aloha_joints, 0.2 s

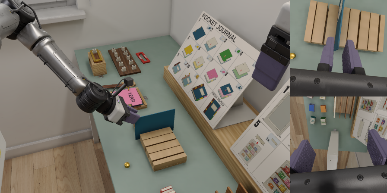R joints 102 10 -81 77 -77 97 -38, 544 33 543, -2 13 -99, 95 30 2, 94. L joints 20 79 -71 117 -16 -39 -80, 391 428 130, 74 2 -67, 3 -100 0, 19. Torso joints 530. Base. Camera 229 -244 768, 23 75 -62, 96 -30 0
[0.347, 1.384, -1.246, 2.044, -0.274, -0.678, -1.388, 0.20, 1.785, 0.183, -1.407, 1.344, -1.337, 1.696, -0.668, 1.00, 0.530, 0.000, 0.000, 0.000]

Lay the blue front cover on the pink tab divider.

[0.371, 1.319, -1.244, 1.957, -0.250, -0.649, -1.424, 0.20, 1.784, 0.183, -1.407, 1.345, -1.337, 1.696, -0.668, 1.00, 0.530, 0.000, 0.000, 0.000]
